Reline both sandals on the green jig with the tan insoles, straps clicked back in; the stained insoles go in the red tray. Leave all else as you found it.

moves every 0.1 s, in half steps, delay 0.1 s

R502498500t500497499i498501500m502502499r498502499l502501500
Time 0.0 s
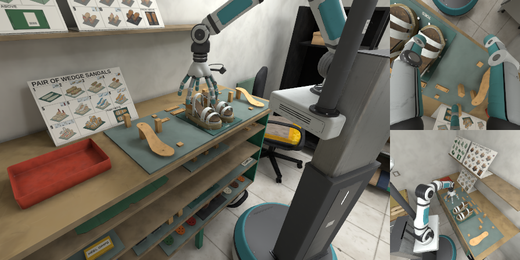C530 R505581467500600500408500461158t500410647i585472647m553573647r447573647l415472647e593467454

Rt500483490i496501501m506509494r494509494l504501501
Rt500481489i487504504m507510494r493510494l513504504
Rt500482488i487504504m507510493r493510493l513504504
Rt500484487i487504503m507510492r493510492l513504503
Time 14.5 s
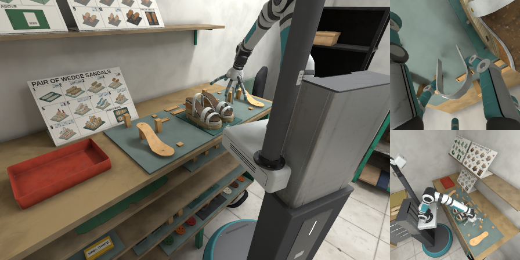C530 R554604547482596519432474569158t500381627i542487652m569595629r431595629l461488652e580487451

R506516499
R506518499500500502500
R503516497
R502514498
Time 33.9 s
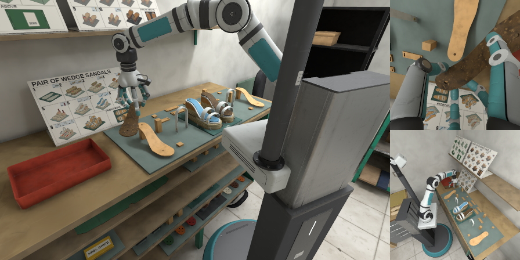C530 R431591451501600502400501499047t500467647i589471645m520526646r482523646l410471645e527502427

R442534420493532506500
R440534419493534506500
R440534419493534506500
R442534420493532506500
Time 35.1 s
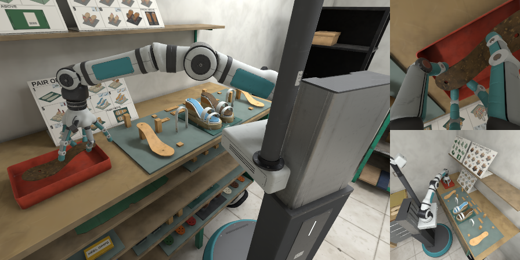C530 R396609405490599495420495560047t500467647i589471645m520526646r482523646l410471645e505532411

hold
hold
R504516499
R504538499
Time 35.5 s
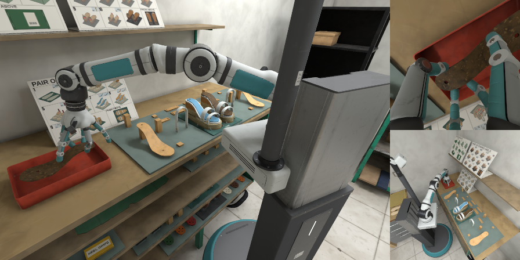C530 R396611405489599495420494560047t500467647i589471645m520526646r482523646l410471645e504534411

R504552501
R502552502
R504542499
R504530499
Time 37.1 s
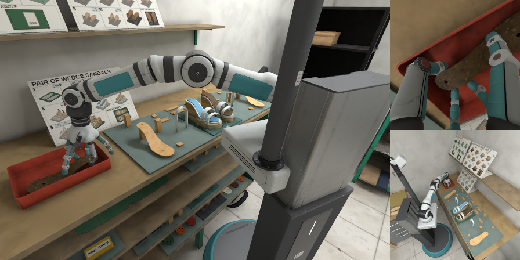C530 R396624405489599495420495560051t500464647i589471645m520528647r482525646l410471645e503538411

Rt500492500i512496493m505506500r495507500l488496493
Rt500495500i515495491m504505500r496507500l484495491
Ri516495490m502503500r497505500l485495490
Rt500501500i512496491l488496491
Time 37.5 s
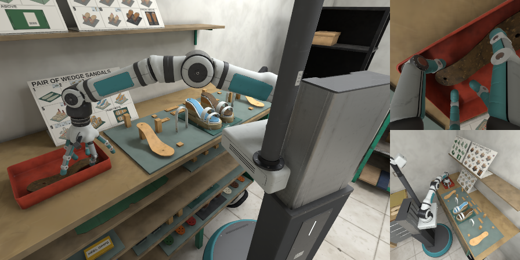C530 R396624405489599495420495560064t500458647i598468641m524532647r477530646l401468640e503538411

Ri509497492l495498495
R504482499i506498495l492497493
R504454501i504499496
R509424502500498500500
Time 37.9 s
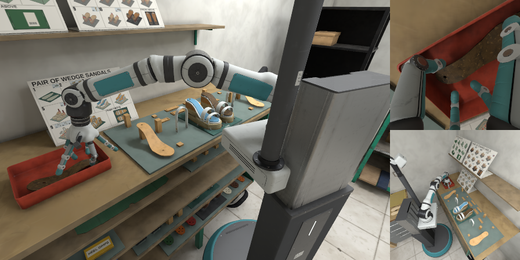C530 R396623405489599495420495560066t500459647i610464631m525533647r476533646l393465634e503537411

R514406507500496500500
R528416525500490500500
R553448554502482498500i502499498l499500499
R569474573503476495500i502499498
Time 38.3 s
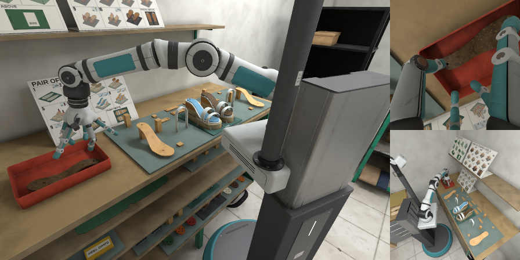C530 R400605409489599494417494556066t500459647i609465633m525533647r476533646l388463630e509523414

R574484578505472495500
R576488578505472495500
R576490578505472495500i504499496
R576488578505472495500l498499498
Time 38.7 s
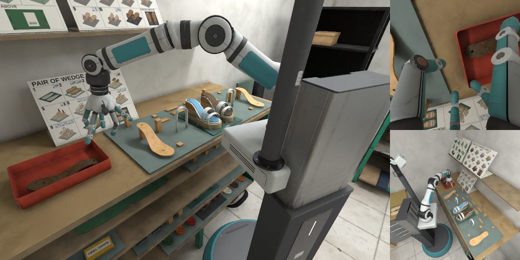C530 R414602424493600495408495540066t500459647i608465633m525533647r476533646l389464631e517512419

R576488576505472495500i503499498
R576488576505472497500
R576490576505474497500i504499496l499500499
R578490575505474495500
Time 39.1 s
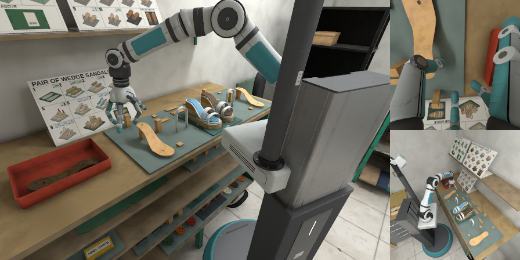C530 R430600442496600498402496519066t500459647i610464632m525533647r476533646l387463629e527502425

R578490575505474495500
R578488575505474497500
R578488575505472497500
R577490573505474497500l498499498
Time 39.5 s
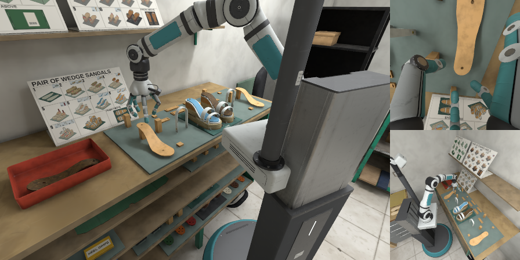C530 R446598459498600501400498499066t500459647i612464629m525533647r476533646l389464631e536496429

R577490573506474499500
R579490573506474499500
R581490573506474499500l499500499
R579490573506474499500
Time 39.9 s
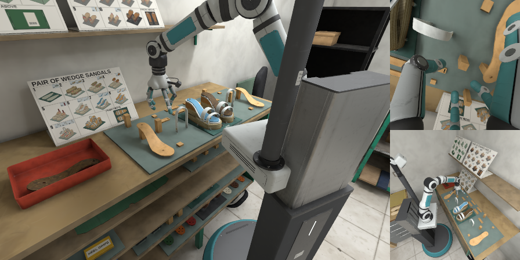C530 R462596476499600504402500478066t500459647i613464629m525533647r476533646l387463629e546490433

R579490573506474499500
R579492573506474499500
R581490573506476499500
R581490571506476499500
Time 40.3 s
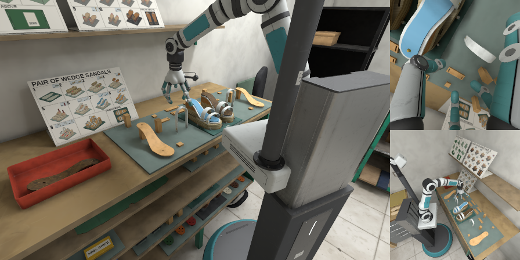C530 R479595493498600507409501459066t500459647i613464629m525533647r476533646l387464629e555487435

R581492571506476499500
R581492571506476501500
R581492571506476501500
R583492570506476501500
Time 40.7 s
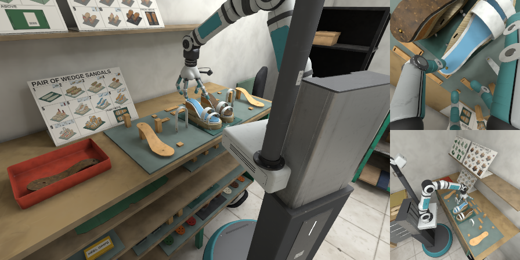C530 R496593509496599511418503443066t500459647i613464629m525533647r476533646l387464629e562485438

R583492572506476501500
R578500567504476501500
R570516561504478501500
R552534544504486501500
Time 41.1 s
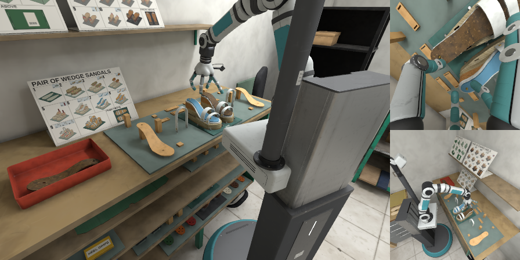C530 R513593525492599513430504429066t500459647i613464629m525533647r476533646l387464629e568485441

R527550519502494500500
R507546503
R502530498
R503512497
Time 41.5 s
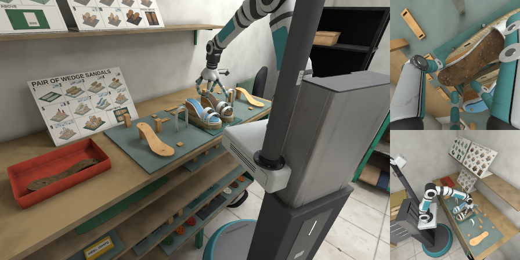C530 R519602532491599513435505424066t500459647i613464629m525533647r476533646l387464629e567487447

hold
hold
hold
Rt500504500m497497500r502498500
Rt500505500m497496500r503496500
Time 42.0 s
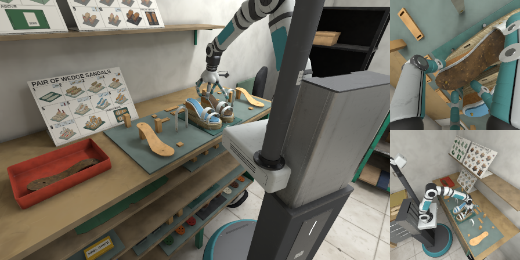C530 R519604531491599514435505424066t500459647i613464629m525533647r476533646l387464629e567488448

Rt500505500m497496500
Rt500505500m497495500r503496500
Rt500505500m497495500r503496500
Rt500505500m497495500r503496500
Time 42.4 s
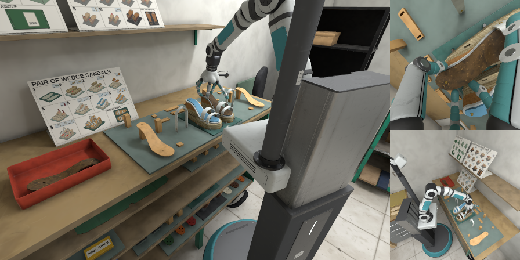C530 R519604531491599514435505424055t500465647i613464629m521529647r479529646l387464629e567488448

Rt500500499m500500499r503496500
Rt500500499m500500499r503496500
Rr503496500
Rt500505499m497496499r501499499l501500501
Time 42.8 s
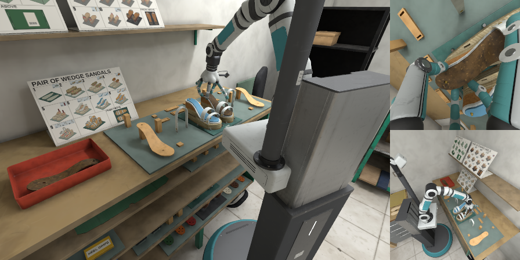C530 R519604531491599514435505424052t500465647i613464629m521529647r482525647l387464629e567488448

Rt500510497i496501504m495492498r503496498l503501503
Rt500514495i494502505m493489496r505493496l506502505
Rt500513495r505491496l507502506
Rt500513495i494502505l506502505
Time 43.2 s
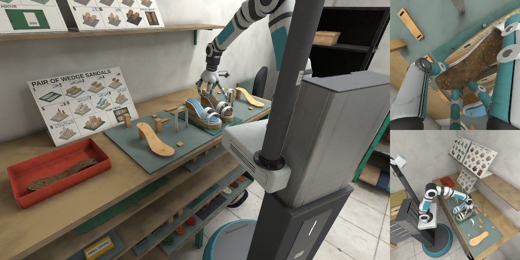C530 R519604531491599514435505424048t500467646i610464632m519528647r483525646l389464631e567488448

R502496500502500502500i494502505l506502505
R502488500i494502504l506502505
R503484497503500503500i494502504l506502504
R502484500503500503500i494502504m496489496r503491496l505501503
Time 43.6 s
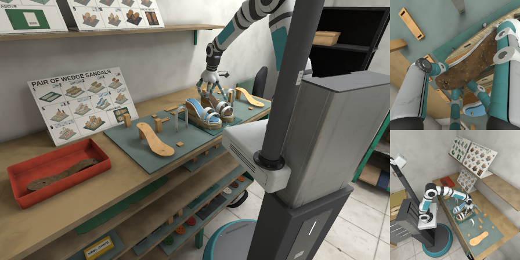C530 R519603531491598515435505424047t500468646i602467638m519527646r483525646l397467638e568487446

R502488500503500503500i493502504
Ri493502504l504501503
Ri493502504l505502503
Ri494502503l504501502
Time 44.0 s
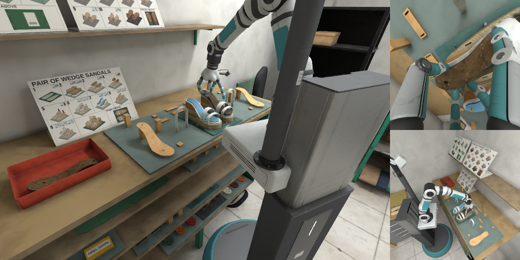C530 R519601531489598516435505424047t500468646i595469642m519527646r483525646l402468641e568486445

Rl500500499
R502494500l501500500
R502488502502502500500r502490496l503501501
R499478506507502505500r502490497l505502503
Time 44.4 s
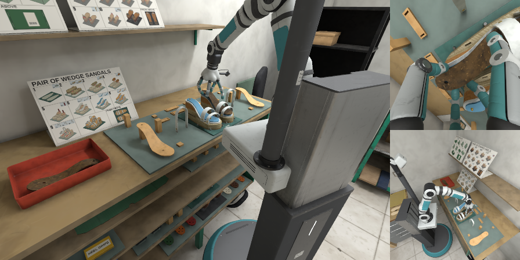C530 R519601532489598516434505425047t500467646i589471645m519527646r483525646l405469642e569486445

R496466509513502514500
R496456509518502519500
R496454511521500520500
R496456511521498520500
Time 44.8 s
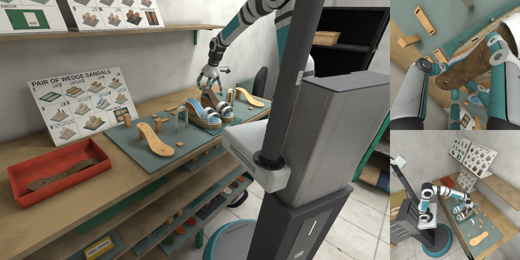C530 R517593534479594527433506426047t500467646i589471645m519527646r483524646l410471645e573483438

R498456509520500518500
R496458509516500515500
R490462512510500510500
R484462520505500505500
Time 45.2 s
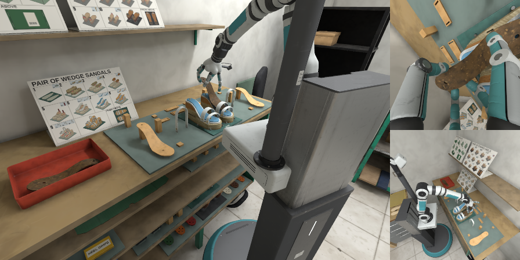C530 R516585536469587538432507427047t500467646i589471645m519527646r483524646l410471645e576481433

R476458523
R463454518495502497500t500512495m497489496r501490496
R447450503490508492500
R434460477486516491500
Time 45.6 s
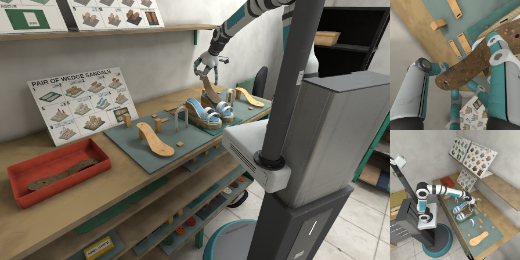C530 R508575541469587538431507428047t500467646i589471645m519527646r482524646l410471645e573482435

R425478449483522489500
R421494429483526489500
R420500423482526492500
R420504425482528494500
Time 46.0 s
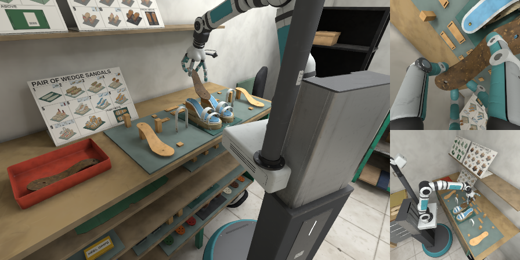C530 R494571531481593532422505438047t500467646i589471645m519526646r482523645l410471645e568483435

R423510427483528496500
R422512425483526496500
R424514424483526498500
R426516424484528499500
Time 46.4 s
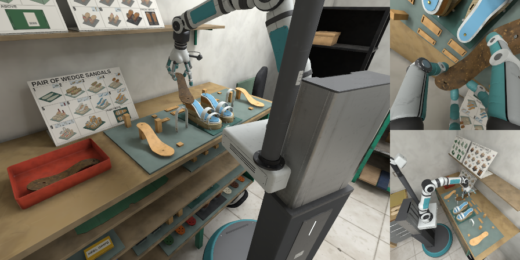C530 R477574514491597523411503455047t500467646i589471645m519526646r482523645l410471645e558486436

R426518424484528501500
R426520422486526503500
R428522423486526503500
R428524423487526505500
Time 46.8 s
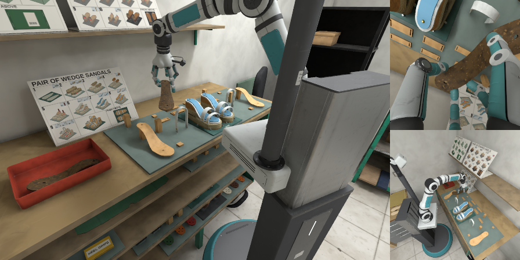C530 R458579495496599512403499477047t500467646i589471645m519526646r482523645l410471645e545492436

R429526425489526504500
R428526423491526506500m498489496r501491498
R428526423491526506500
R431528425491526506500
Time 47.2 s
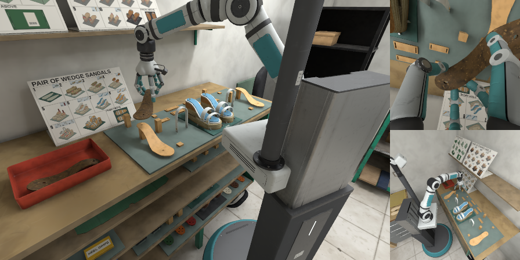C530 R442585478494600506400495497047t500467646i589471645m519526646r482524646l410471645e535498434

R431530425491526506500
R430528423491526508500
R430528423491524508500
R432530423494524510500
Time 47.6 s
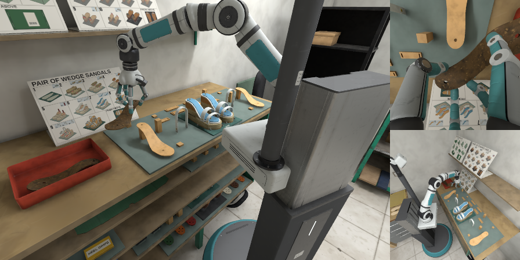C530 R426592460491600501402491518047t500467646i589471645m519526646r482523646l410471645e525505430

R430530423496526509500
R430528423495526507500
R432530423495524507500
R433530425496524509500
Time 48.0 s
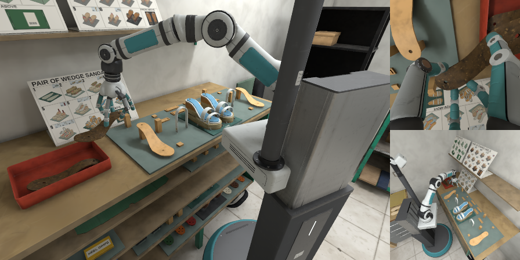C530 R412598446487599500407488535047t500467646i589471645m519526646r482523646l410471645e518512426

R430528423496526509500
R430528423496526509500
R432528423498524509500
R440524431498522509500
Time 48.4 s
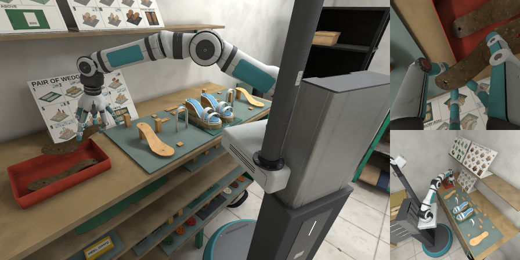C530 R396605429482598500416485552047t500467647i589471645m519526646r482523646l410471645e508526420

R452518447498516509500
R472510467499510506500
R491502486
hold
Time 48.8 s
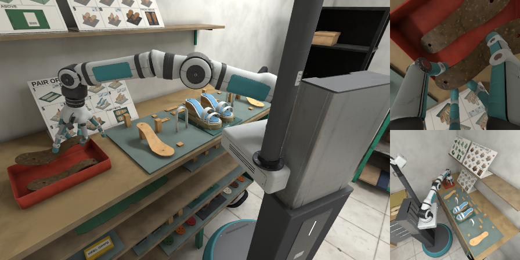C530 R385610416478597501425482563047t500467647i589471645m519526646r482523646l410471645e502542414

R504498499
hold
hold
R504516499
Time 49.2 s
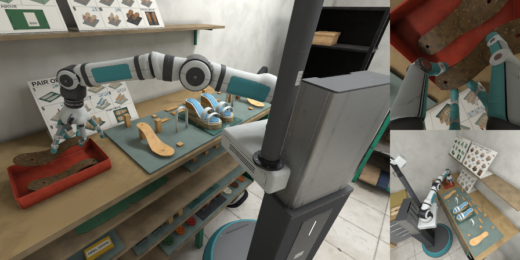C530 R385610416477597501425482563047t500467647i589471645m519526646r482523646l410471645e502542414

R504538499
R506552499
R506552499
R504542499
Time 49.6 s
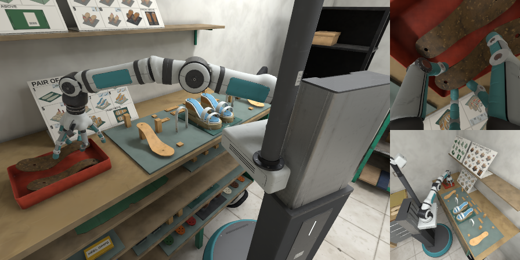C530 R385617416477597501424482563047t500467647i589471645m519526646r482523646l410471645e501544414

R504528499
R506512499
hold
R504496499
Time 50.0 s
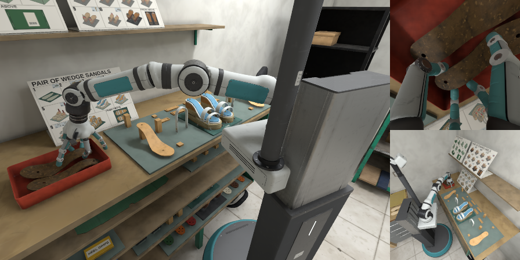C530 R385624416477597501424482563047t500467646i589471645m519526646r482523646l410471645e500546414

hold
Rt500510497m498492498r501493498
Rt500503499m500497499r500497499
Rt500499500m500501500r500501500
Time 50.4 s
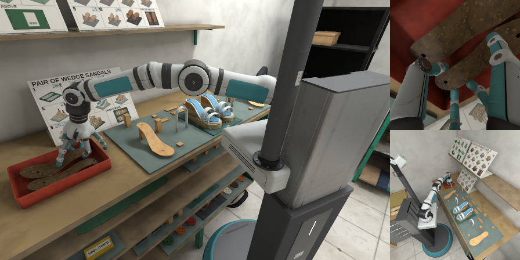C530 R385624416477597501424481563048t500466647i589471645m519526646r482524646l410471645e500546414

Rr499501500
Rm501501500
Rt500500499r499501500
Rt500497500m502502500r498502500
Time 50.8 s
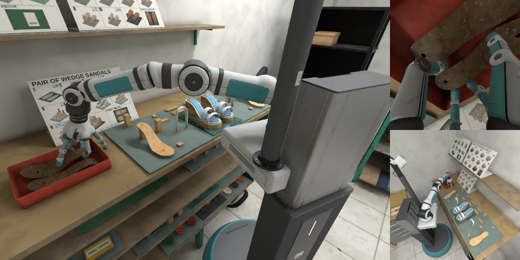C530 R385624416477597501424481563051t500464647i589471645m520528646r481525646l410471645e500546414

Rt500493500i508497496m505506500r494507500l493498496
Rt500493500i513496492r495507500l487496492
Rt500497500i515495490m503504500r496506500l484495489
Ri513496491l485495489
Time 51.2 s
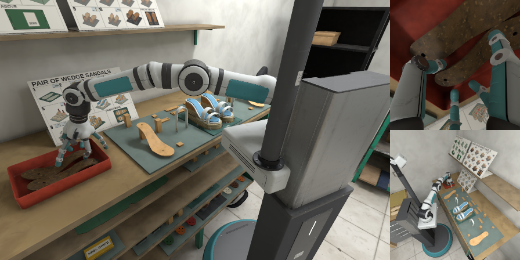C530 R385624416477597501424481563065t500458647i598468641m524533647r477531646l402468641e500546414

Ri509497493l489496491
R504494499i506498495
R506470499i505498496l496499497
R508440500
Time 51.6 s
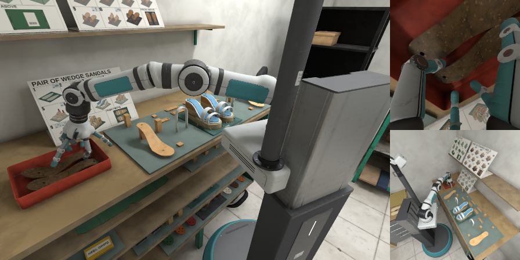C530 R385624416477597501424481563066t500459647i608465633m524533647r476533646l390464631e500546414

R512414499i503499498l499500499
R517406502500496498500i502500499
R529432510501484496500i501500499
R541470520503472493500l498499498
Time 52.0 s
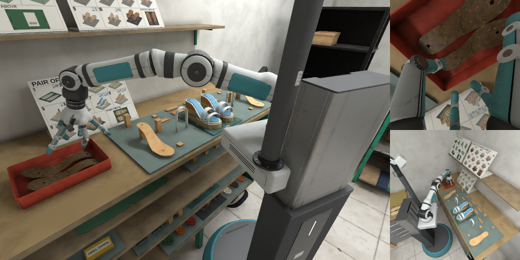C530 R386608416477597501424482562066t500459647i613463629m524533647r476533646l389464631e503537414

R546490525502466491500l498499498
R547494527502466491500i503499497
R548494524505466493500l496499496
R548494524505464493500l496499496
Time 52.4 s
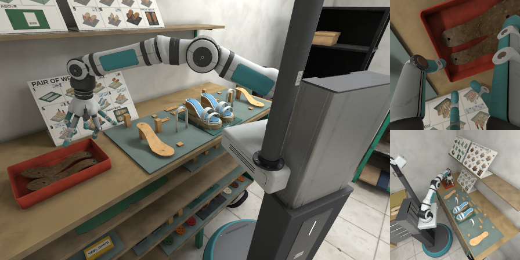C530 R395604422483598498410485542066t500459647i610464632m524533647r476533646l391465633e507527417

R546494525505464493500i502499498
R546494525505466493500l498499498
R546494525507466492500
R548494522507466492500
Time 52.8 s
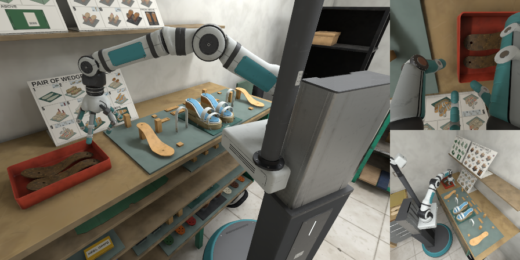C530 R405604427488599498402488516066t500459647i612463630m524533647r476533646l390465632e512519420

R548494522507466492500l496499496
R546494525507466494500
R546494525507466494500
R548494524509466494500l498499498
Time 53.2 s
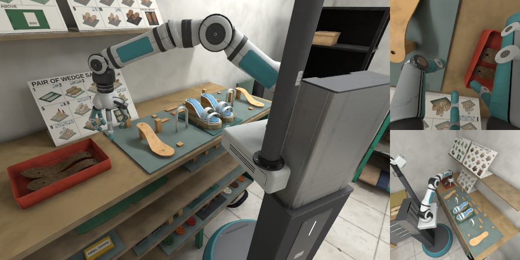C530 R415603433493600500401493489066t500459647i613463629m524533647r476533646l390465632e517512421

R548494522509466496500
R548494522507466496500
R548494524507466496500l496499496
R548494524510466498500
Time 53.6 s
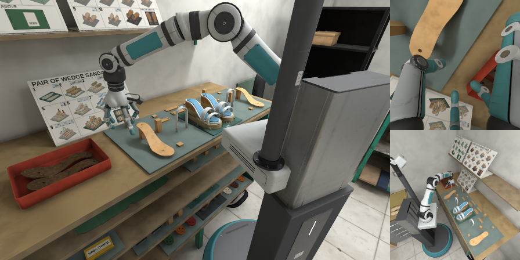C530 R425602439495600505407497463066t500459647i613463629m524533647r476533646l391464632e523505422

R548494524510466498500
R548494524510466498500
R548494522508466500500
R546494523508466500500
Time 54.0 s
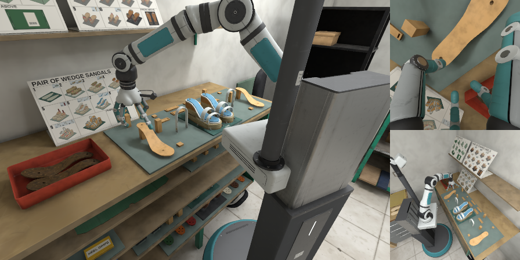C530 R434601445494599510420501440066t500459647i613463629m524533647r476533646l390465632e531499422

R539496520508472500500
R529496512506482499500
R515498505502490500500
R506498501
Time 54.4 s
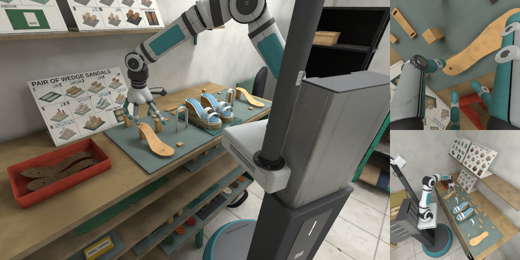C530 R442601449491599514434505425066t500459647i613463629m524533647r476533646l390465632e538494422

hold
hold
R502522500
R502544500
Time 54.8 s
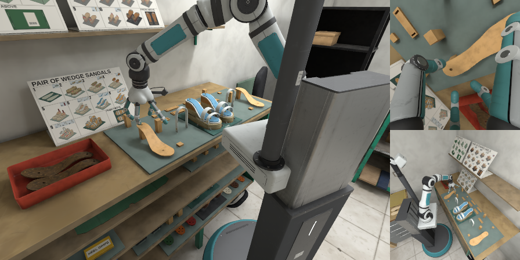C530 R443603450491599514435505424066t500459647i613463629m524533647r476533646l390465632e537494423

R502550500
R502542500502502502500
R504528499
R502514500500500500500
